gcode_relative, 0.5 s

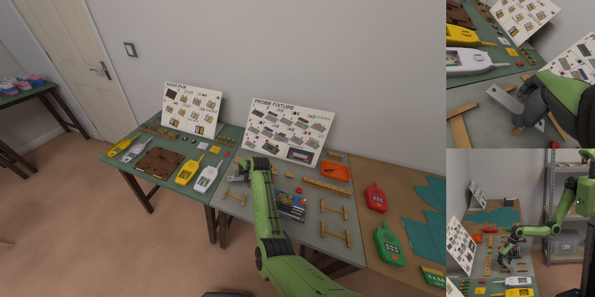R 635 -87 41, 0 0 -100, 98 18 0, 40, tips 15 19 124, 24 74 125, 6 74 125, -10 41 66. Base. Camera 133 2 699, 73 2 -69, 2 -100 0

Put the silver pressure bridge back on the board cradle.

G91 G1 X0.5 Y0.2 Z-4.8 A0.0 B0.0 C0.0 S25.2
M100 (thumb) 0.0 7.8 0.1
M100 (index) 0.1 -9.4 0.1
M100 (middle) 0.0 -7.2 -0.5
M100 (ring) 0.0 0.0 -1.0
